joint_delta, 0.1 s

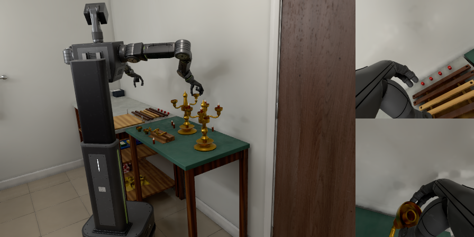R joints 56 97 -88 113 39 -59 107, 367 -542 263, 4 5 -100, 42 -91 -3, 42, tips 13 10 105, 20 64 105, 5 65 105, -8 35 47, -18 35 43. L joints 89 15 -114 69 77 -30 34, 637 -14 289, 2 -5 -100, -82 57 -5, 55, tips 12 -6 104, 20 -73 105, 5 -73 105, -8 -33 55, -18 -33 50. Torso joints 930. Base. Camera -1590 -852 695, 93 22 -29, 21 -98 -6

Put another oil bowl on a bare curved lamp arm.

R493492492492489509512486t501516498i499492499m500492499r500500500l500499501 L500500500500500500500501t500501500i500501500m500500500r500500500l500500500 B500500500
